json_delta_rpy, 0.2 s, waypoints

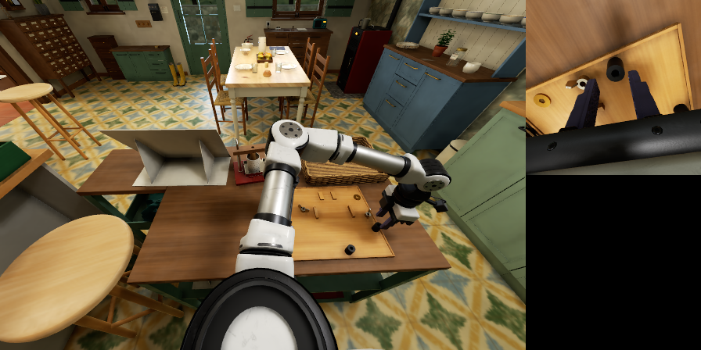R 528 -424 69, 0 0 -100, -98 19 0, 36. Base. Camera 250 -4 609, 68 -3 -73, -4 -100 0

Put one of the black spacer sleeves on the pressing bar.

{"arm": {"position": {"x": -2.8, "y": 0.5, "z": -24.9}, "rotation": {"roll": -0.3, "pitch": 0.0, "yaw": 0.0}}, "base": {"forward": -0.7, "left": -0.2, "turn_left": 0.0}}
